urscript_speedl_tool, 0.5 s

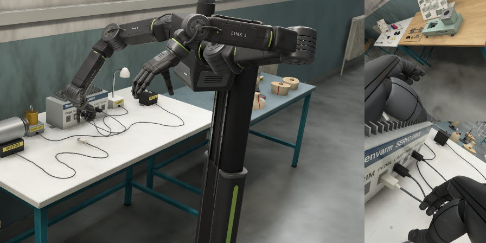R -378 856 2064, -17 97 16, 56 -3 83, 32, tips 13 17 105, 17 62 106, 3 62 105, -11 60 103, -24 61 92. L -38 411 1213, 0 100 0, 94 0 35, 81, tips 13 10 103, 18 -89 104, 3 -90 105, -11 -90 102, -24 -88 86. Base. Camera 936, 3 37 93, 100 -9 0

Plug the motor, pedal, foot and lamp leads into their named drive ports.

speedl(in_tool([-0.140, -0.091, 0.017, 0.03, -0.02, 0.03]), a=5) # right
rq_move(152) # right
set_thumb([0.000, 0.002, 0.000]) # right
set_index([0.000, 0.000, 0.000]) # right
set_middle([0.000, 0.000, 0.000]) # right
set_ring([0.000, 0.000, 0.000]) # right
set_little([0.002, 0.005, 0.000]) # right
speedl(in_tool([-0.001, 0.000, 0.000, 0.00, 0.00, 0.00]), a=5) # left
rq_move(0) # left
set_thumb([0.000, 0.000, 0.000]) # left
set_index([0.000, 0.000, 0.000]) # left
set_middle([0.000, 0.000, 0.000]) # left
set_ring([0.000, 0.000, 0.000]) # left
set_little([0.000, 0.000, 0.000]) # left
set_base([0.000, 0.000, 0.000])
